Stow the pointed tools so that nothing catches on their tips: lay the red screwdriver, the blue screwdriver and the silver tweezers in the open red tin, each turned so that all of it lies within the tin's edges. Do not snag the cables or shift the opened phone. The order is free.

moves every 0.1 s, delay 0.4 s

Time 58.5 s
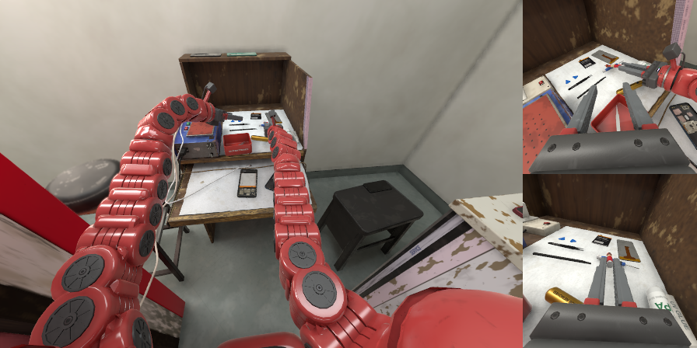C543 R505600454483520596598492519012e517592338 L470579426552544573582500442048e430565328

R501499497
hold
hold
hold
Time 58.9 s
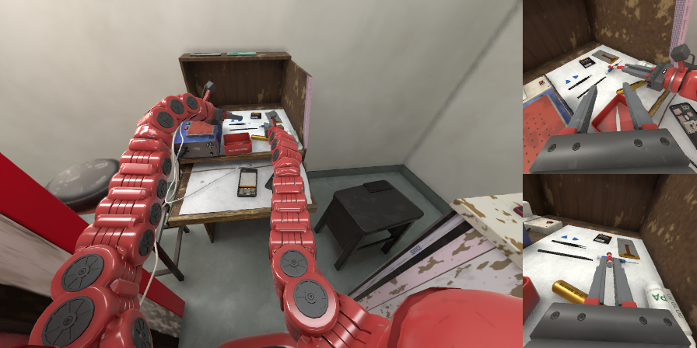C543 R505600450483521596598492519012e517593335 L470578426552544573582500442048e430565328

hold
R500500499
R500500500
hold
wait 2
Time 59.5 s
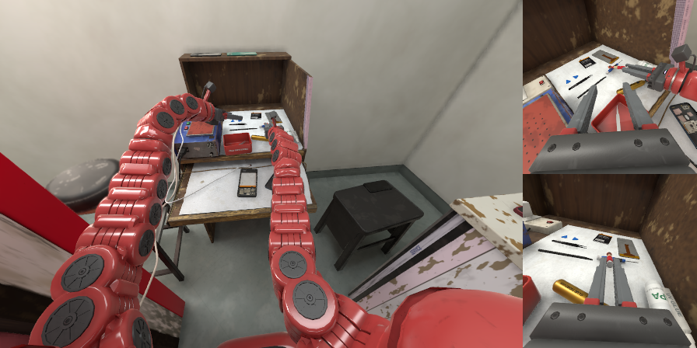C543 R505600450483521596598492519012e517593335 L470578426552544573582500442048e430565328

R501500496
R502500493
R503500489500500499500e499504493
R503499487e499503490
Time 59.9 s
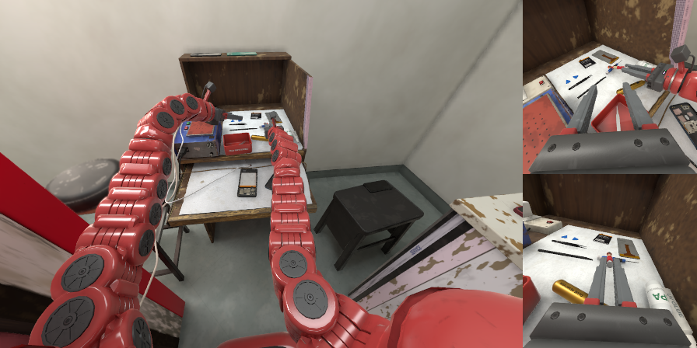C543 R505600451483521596598492519012e517593335 L470578426552544573582500442048e430565328

R503498485e500505489
R503498484e502507488
R502499484e502508489
R503500485
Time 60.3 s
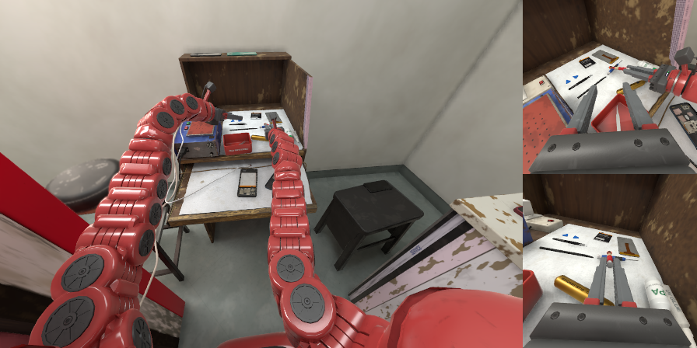C543 R506600448483521596598491519012e517595332 L470578426552544573582500442048e430565328

R504499486
R504498486
R502495489e507506495
R503491494e506501498
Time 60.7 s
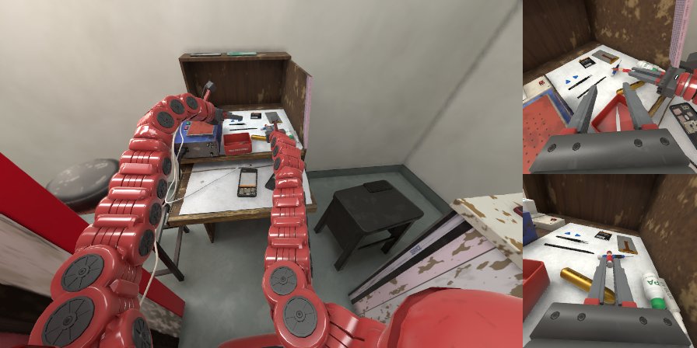C542 R506600442483521596598491519012e518598327 L470578426552544573582500442048e430565328

R509488502499501500500
R516488509499502500500
R522489515498503500500
R524491518498503499500
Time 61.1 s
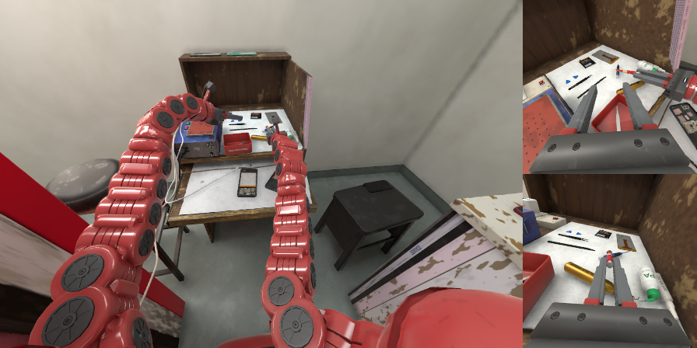C542 R507599438483521596598491519012e520599325 L470578426552544573582500442048e430565328

R521493517499503499500
R516494513499503499500
R509497507
hold
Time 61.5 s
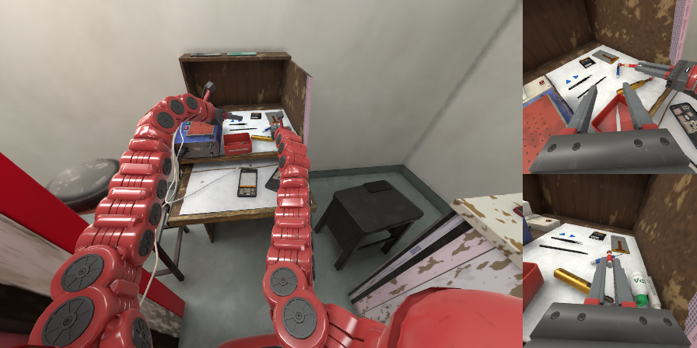C543 R514596443486523596598492516012e521593329 L470578426552544574582500442048e430565328

hold
hold
hold
hold
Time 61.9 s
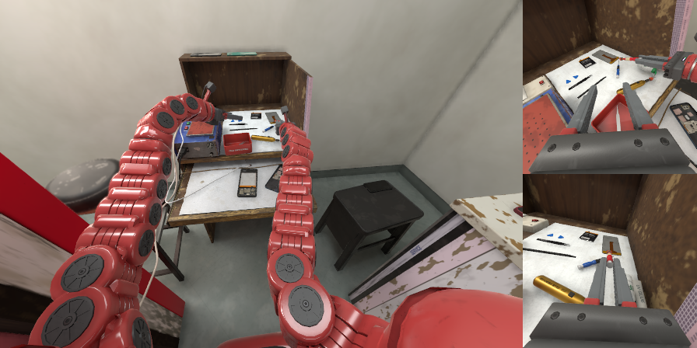C543 R519595447489525596599491514012e521588332 L470578426552544574582500442048e430565328

R500498499
R499498499
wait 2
R493499497500498497500
R484500494500496493500
R471502491499494488500
R465505490498493485500
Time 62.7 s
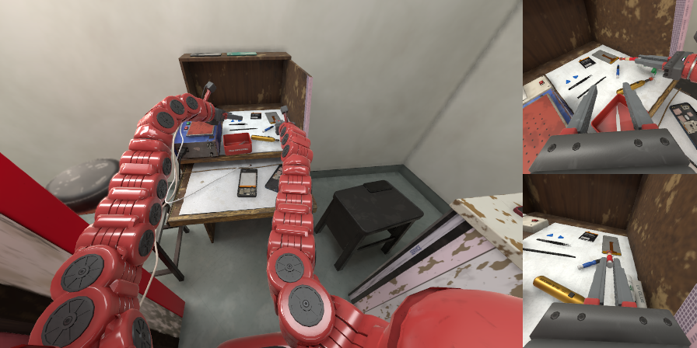C543 R518595447489525596599491514012e521588332 L470578426552544573582500442048e430565328

R469510490498493486500
R479514492498495491500
R492514492
R499509491499499499500
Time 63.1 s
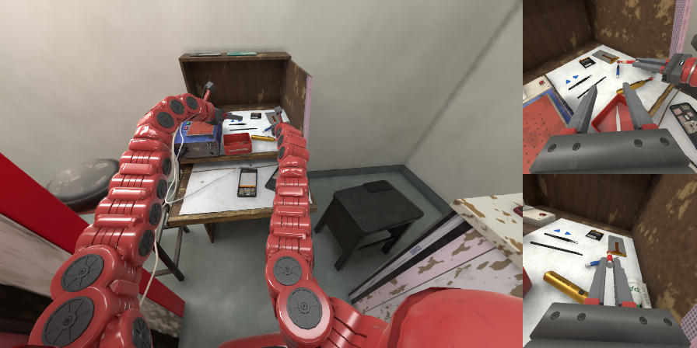C543 R509596445486527595596479520012e517589331 L470578426552544573582500442048e430565328

R505505488
R507502486
R508500485500501500500
R508498485e511510491
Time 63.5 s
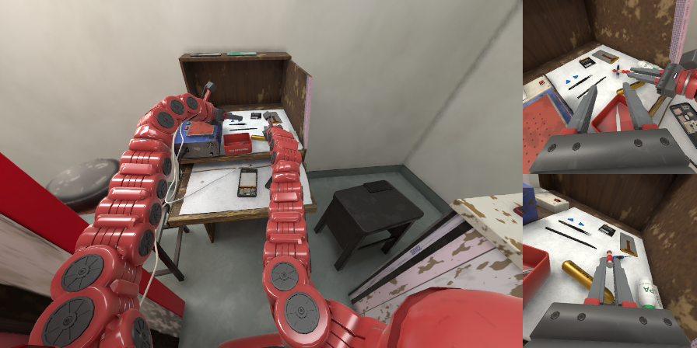C543 R504601442484530594593471525012e516593329 L470579426552544573582500442048e430565328

R508498485500501500500e514511493
R509497486500501500500e517511493
R507499488e515509495
R503495491e511506499
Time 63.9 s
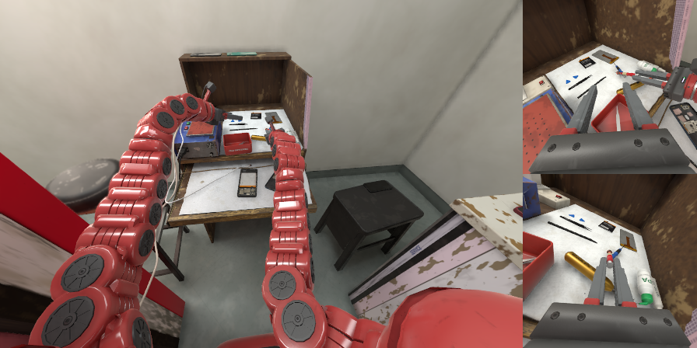C543 R507601437485531594593471524012e519597325 L470578426552544573582500442048e430565328

R499487495500499500500e508501504
R495478497500497500500e506495509
R494474498500496500500e505492511
R496477498500496500500
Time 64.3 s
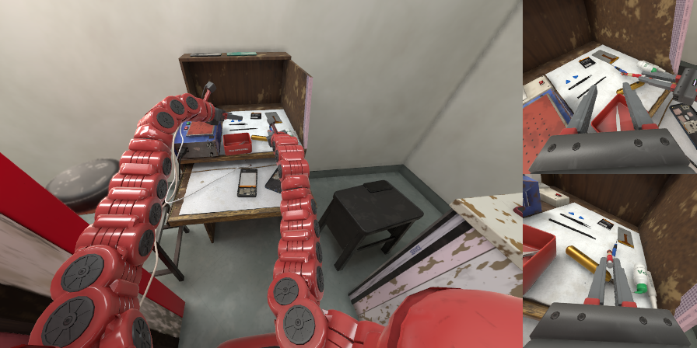C543 R509601433486531594593471523012e525600323 L470578426552544573582500442048e430565328

R497485498
R499492499500498500500
hold
hold
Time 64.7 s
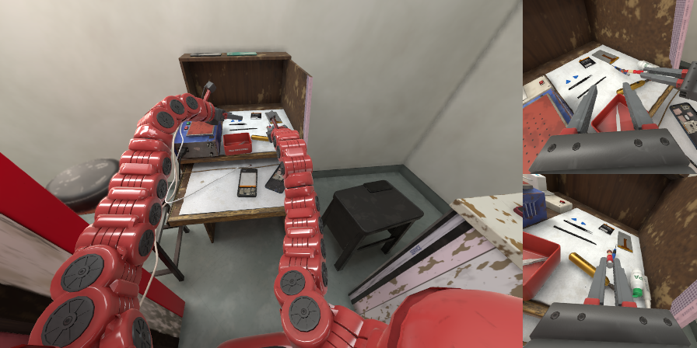C543 R507593432483531593592471527012e527598326 L470578426552544573582500442048e430565328

R501499499
hold
hold
R501497499 L500496498
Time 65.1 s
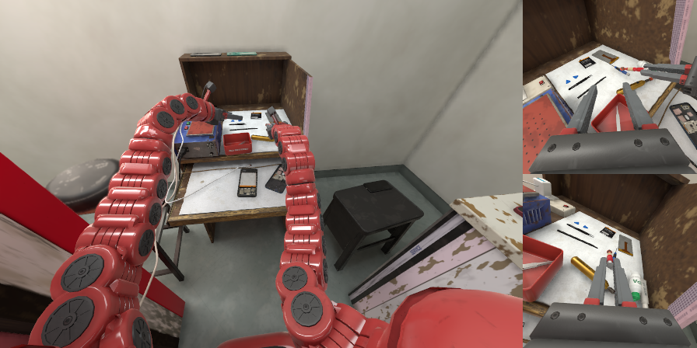C543 R507592432481531593591471528012e527597327 L470578426552544573582500442048e430565328

R500490499e499493501 L500490498e501492502
R500481499e498484501 L500481499e501483502
R500472499e497476501 L501473499e501474502
R501472499e497475501 L501472499e501473502
R501475499e498477501 L500474498e501475502
R501479499e499480500 L500478499e500478502
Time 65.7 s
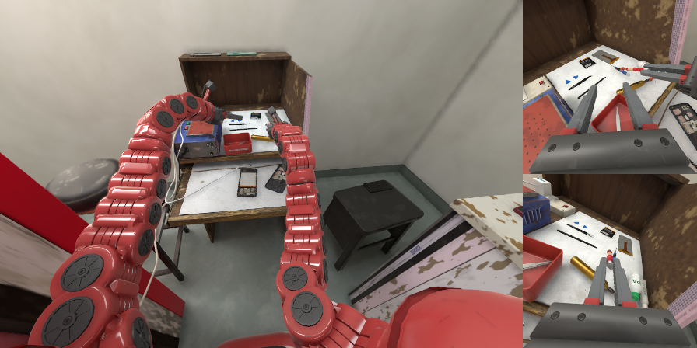C543 R507591432481531593591471528012e527595327 L470578425552544573582500442048e430563328

R500478499e499479500 L500478499e500478502
R500476499e499478500 L501476499e501477502
R501479499e499480500 L501479498e500480501
R501487499e500487500 L501487498e500487501
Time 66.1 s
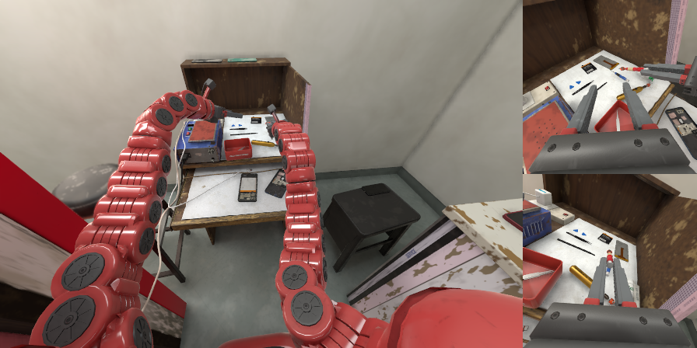C542 R507590432481531593591471528012e527594327 L470576426552544573582500442048e430562328

hold
hold
hold
hold
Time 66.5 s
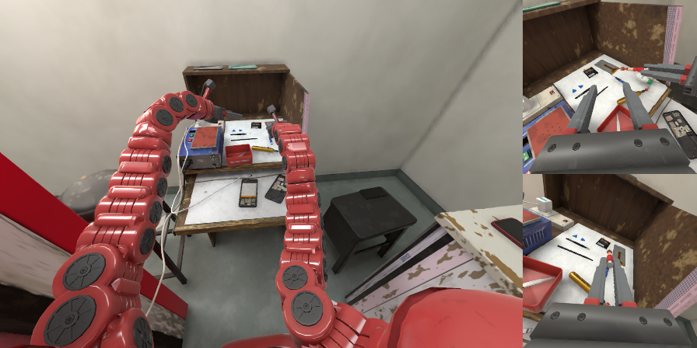C542 R507591432481531593591471528012e527596327 L470577426552544573582500442048e430563328

hold
R499498497499498502500 L501499496501502501500
R497499495496495503500 L502501493502505502500
R493500491492491506500 L503504489504509503500
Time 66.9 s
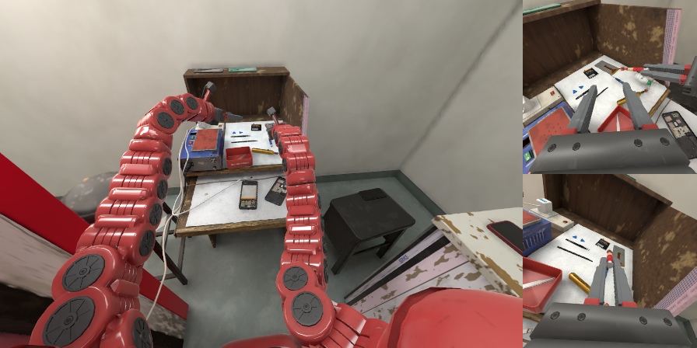C543 R507592432481531593591471528012e527597327 L470578426552544573582500442048e430565328

R490501486488487508500 L505506484506512504497
R487502481485483512500 L506509479508516505500
R485502476483480514500 L508510475509518506500
R484500472482478516500 L508510473510520506497
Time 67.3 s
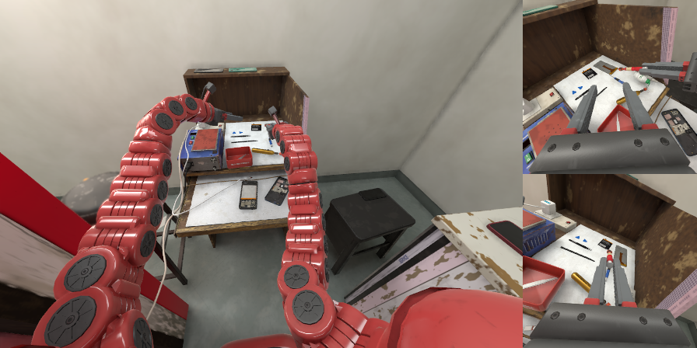C543 R506592431475534591591476534012e530596328 L471579424555543572579503438048e429567328

R483500469481477516500 L509511472510520506500
R483501467480477517500 L509509472511520506500
R484500466481478517500 L508510471512520505500
R484502464481478517500 L507509472513520503500
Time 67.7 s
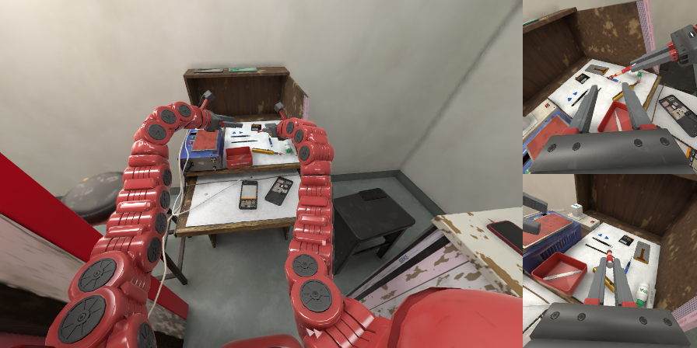C543 R501593424450545574583499556012e538590331 L473583416566540564564515425042e426577327

R484502464481479516500 L508509471513519501500
R486502465482481515500 L507507473514518498497
R487500469485483513500 L507506474515516496500
R491501476489487510500 L506504477515515494500
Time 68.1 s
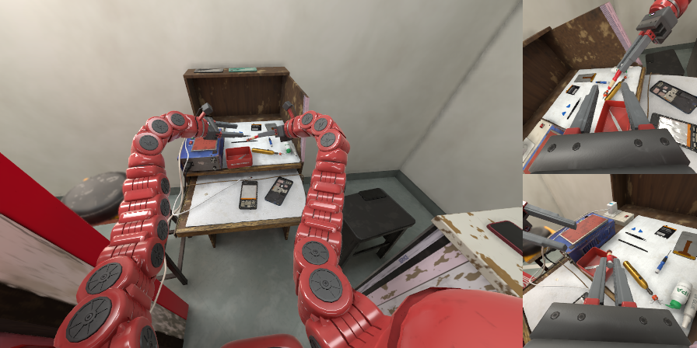C543 R495594412424546546562530573012e545584335 L475587406577536552543531415042e422585326

R495499484493491507500 L506503479513512493500
R497501490496495503500 L504502484510509494500
R500499495498498501500 L502501489507506495500
R500499497 L501499494505504497500
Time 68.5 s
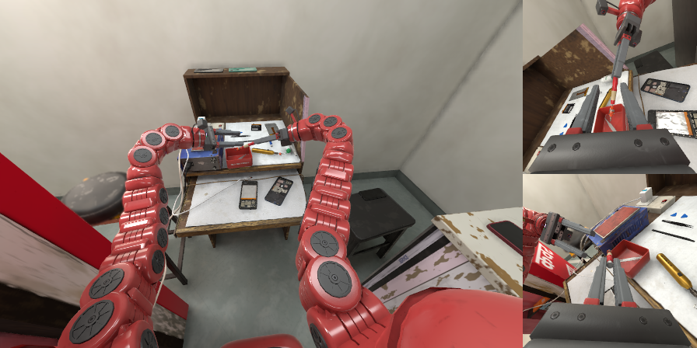C543 R490595401410538520539553575012e548579339 L478590397588524541527546415039e419594324

hold
L501498498
hold
hold
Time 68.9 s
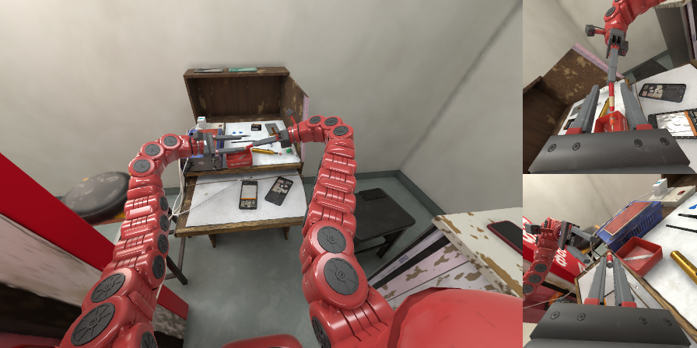C543 R490596399408536514534557575012e549577340 L479591393592514535523553418039e417599322

L502502501
L504505504500500501496
L507510508
L509513511
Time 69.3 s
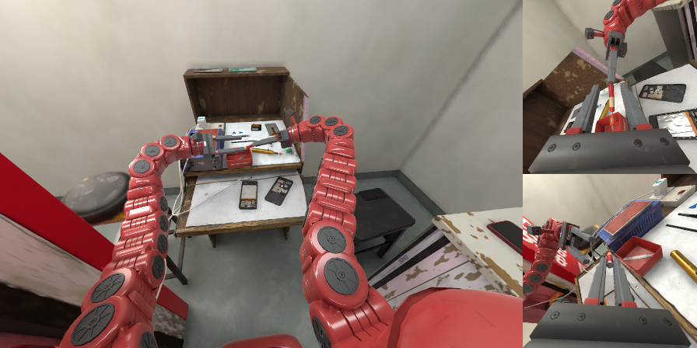C543 R490596399408536514534557575012e549577340 L479591393593514535523553419039e417599322

L509515512500500501496
L509514511
L506510508
L504506505
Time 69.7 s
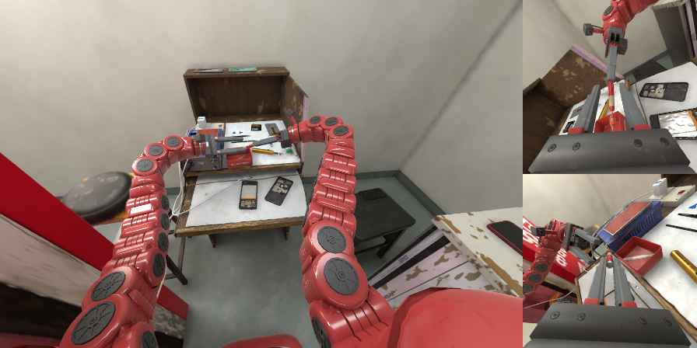C543 R490596399408536514534557575012e549577340 L481594396593515535522554419035e419598324

L502503502
hold
hold
L500498499500500500496
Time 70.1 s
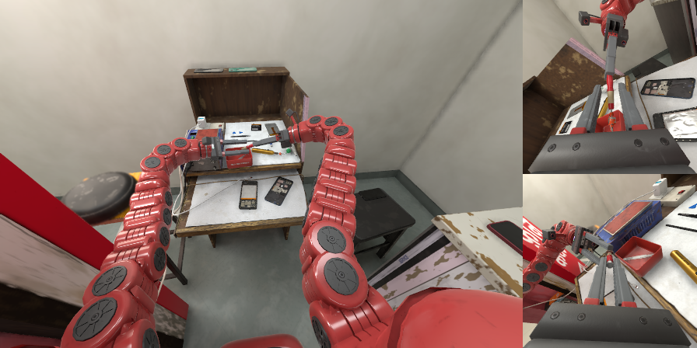C543 R490596399408536514534557575012e549577340 L483599399593515534522553418032e420597326

hold
hold
L500498498500500500496
hold
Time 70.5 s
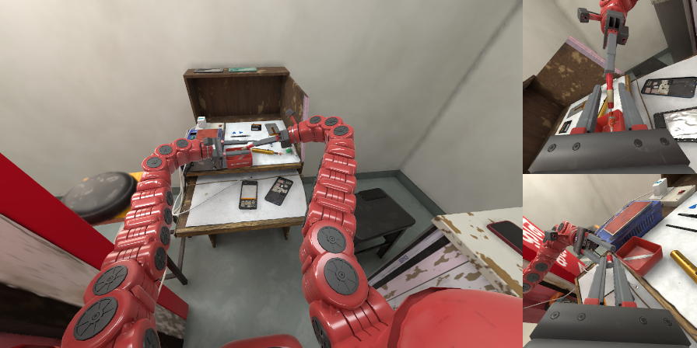C543 R490596399408536514534557575012e549577340 L484599400593515535522553418032e421597326

L500499499500500500496
L500499499
L500499499500500500496
hold
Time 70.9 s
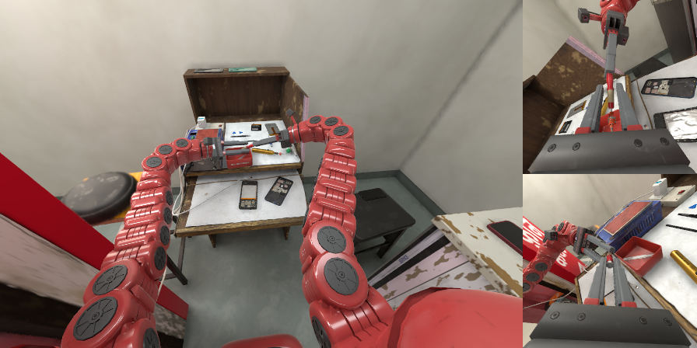C543 R490596399408536514534557575012e549577340 L484599399593515534522553418024e420597326

L500498498500500500496
hold
L501498499500500500497
hold
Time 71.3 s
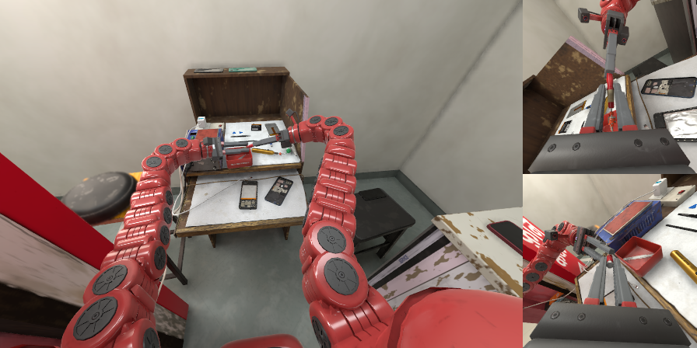C543 R490596399408536514534557575012e549577340 L483599400593515534522553418016e420596327

L501498499501500500497
L500498499501500500497
L500498499500500500497
L500498499500500500497
L500499499500500500497
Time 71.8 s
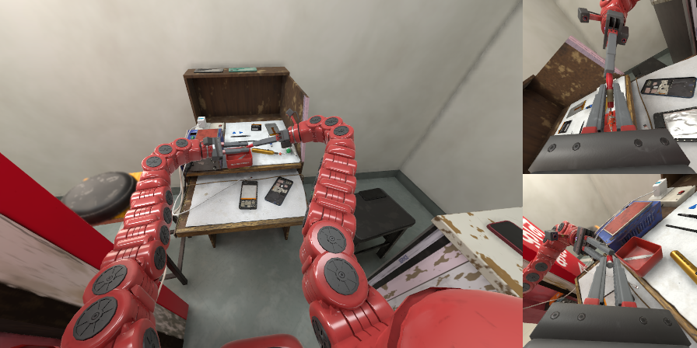C543 R490596399408536514534557575012e549577340 L484599400593515534521553418013e420596327

L500499499500500500497
L500499499500499500497
L500498498500499500497
L501498499500500500497
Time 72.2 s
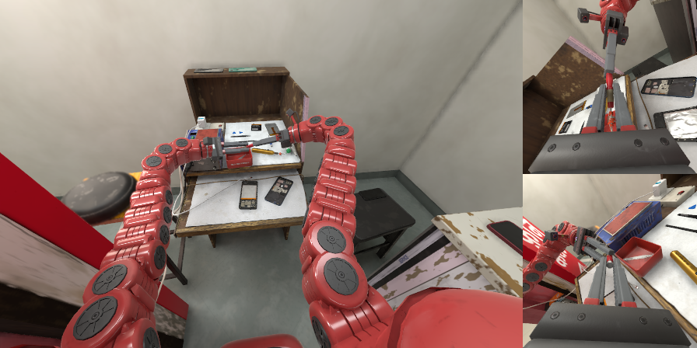C543 R490596399408536515534557575012e549577340 L484599400593515534521554418013e420596327

L501498499500500500500
hold
L500498499500500500497
L500498499
hold
